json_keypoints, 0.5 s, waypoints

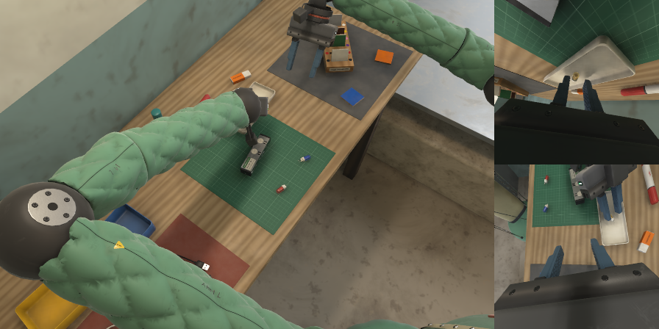R 817 146 127, -44 36 -82, 64 77 0, 52. L 816 290 28, 62 -18 -76, 28 96 0, 26. Camera 155 405 869, 49 -7 -87, -22 -97 -5
{"right": {"points": [869.3, 102.8, 225.8, 793.9, 118.2, 126.9, 839.9, 173.8, 126.8]}, "left": {"points": [741.7, 312.2, 119.7, 822.4, 312.1, 28.0, 809.4, 268.3, 28.0]}}

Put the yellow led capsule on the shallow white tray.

{"right": {"points": [868.6, 102.4, 226.5, 793.2, 117.7, 127.6, 839.3, 173.3, 127.5]}, "left": {"points": [721.4, 317.8, 199.4, 802.1, 317.7, 107.7, 789.0, 273.9, 107.7]}}
